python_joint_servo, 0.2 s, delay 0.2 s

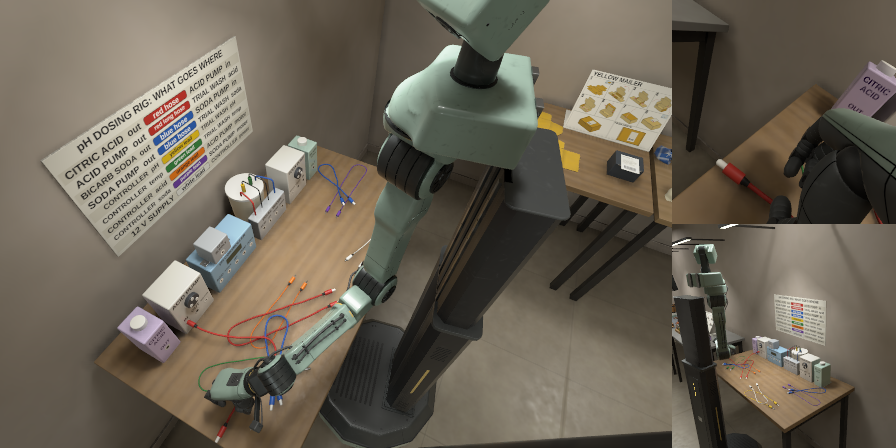R joints -61 1 96 -31 -70 67, 397 399 898, 4 16 -99, 100 2 4, 13, tips 22 33 129, 23 79 130, 7 52 90, -13 49 80. Torso joints 806. Base. Camera 97 542 1976, 15 -61 -78, -96 -27 3
arm.servo_j([-1.069, 0.017, 1.671, -0.540, -1.230, 1.167])
arm.gripper.move(0.013)
arm.move_thumb(0.022, 0.033, 0.129)
arm.move_index(0.023, 0.079, 0.130)
arm.move_middle(0.007, 0.052, 0.090)
arm.move_ring(-0.013, 0.049, 0.080)
torso.move(0.806)
base.move(0.000, 0.000, 0.000)

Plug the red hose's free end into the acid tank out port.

arm.servo_j([-1.119, 0.094, 1.551, -0.602, -1.222, 1.359])
arm.gripper.move(0.009)
arm.move_thumb(0.022, 0.036, 0.127)
arm.move_index(0.023, 0.074, 0.129)
arm.move_middle(0.008, 0.052, 0.087)
arm.move_ring(-0.013, 0.048, 0.077)
